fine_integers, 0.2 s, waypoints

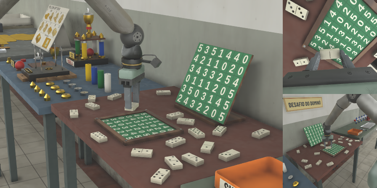R 597 45 64, 0 0 -100, -77 -64 0, 55. Base. Camera -6 -1122 475, 46 84 -28, 88 -48 0
59667,4488,6432,-28458,13293,43,5495,0,0,0

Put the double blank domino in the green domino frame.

61262,-940,6432,-26611,16665,-26,4494,1,63,0
